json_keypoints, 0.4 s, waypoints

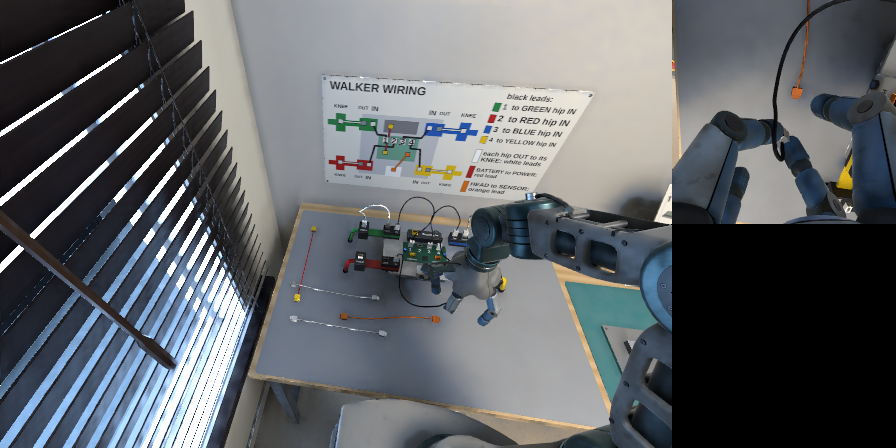R 413 -26 149, 0 0 -100, 86 -51 0, 2, tips 0 -14 157, 47 0 161, 0 8 157, -67 0 162. Base. Camera 17 178 807, 65 13 -75, 19 -98 0
{"arm": {"points": [412.7, -25.9, 269.3, 403.0, -20.1, 149.4, 422.4, -31.4, 149.3], "thumb": [0.0, -13.9, 157.2], "index": [46.6, 0.0, 160.9], "middle": [0.0, 7.6, 157.4], "ring": [-66.8, 0.0, 162.2]}, "base": [0.0, 0.0, 0.000]}

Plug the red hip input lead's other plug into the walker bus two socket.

{"arm": {"points": [448.7, 9.5, 278.5, 438.5, 10.6, 158.5, 458.4, 8.6, 158.5], "thumb": [0.0, 8.3, 144.1], "index": [46.9, 0.0, 160.6], "middle": [0.0, -26.9, 130.1], "ring": [-67.1, 0.0, 162.1]}}
